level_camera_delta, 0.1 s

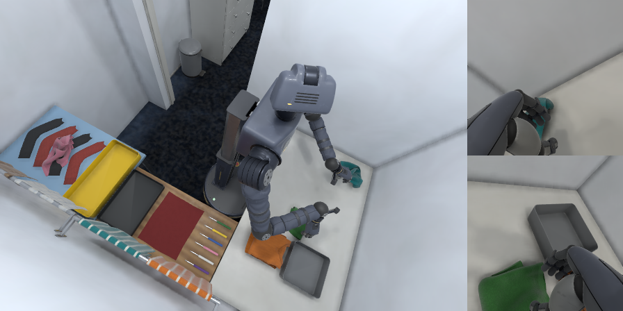R 561 1184 77, -2 98 21, 13 21 -97, 51, tips 15 14 124, 21 79 125, 4 80 125, -13 80 121, -28 82 109. L 828 1198 351, 25 97 -6, -94 26 21, 28, tips 15 -25 125, 21 -69 125, 4 -68 125, -12 -68 122, -27 -71 109. Base. Camera 2085, 11 92 38, 99 -12 0

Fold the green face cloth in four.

R502506506498500500501t500500500i500500500m500501500r500500500l500500501 L500500500500500500499t500501500i500500500m500500500r499500500l499500500 B500500500
